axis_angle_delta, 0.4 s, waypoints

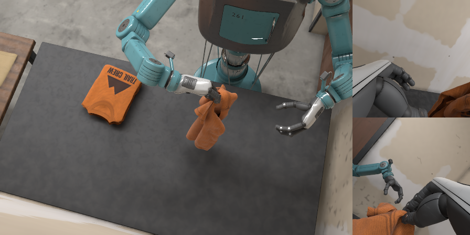R 480 -73 472, 2 57 -82, 14 81 57, 0, tips 14 38 126, 21 51 126, 5 53 127. L 479 151 402, 8 -90 -42, -100 -9 -1, 52, tips 15 -13 124, 21 -81 125, 4 -81 125. Base. Camera 901 -85 1528, -30 -8 -95, -21 98 -2

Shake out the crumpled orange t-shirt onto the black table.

right position: 0.0 -0.1 -0.1; rotation: -0.56 0.09 -0.82 0.1; thumb: 0.7 4.2 -2.3; index: -0.3 -2.7 -1.4; middle: 0.0 -1.6 -0.9
left position: 0.1 -0.1 0.1; rotation: -0.87 0.47 -0.15 0.4; gripper: 5.2; thumb: 0.0 0.0 0.0; index: 0.0 0.0 0.0; middle: 0.1 -0.1 0.0
base: 0.0 0.0 0.0
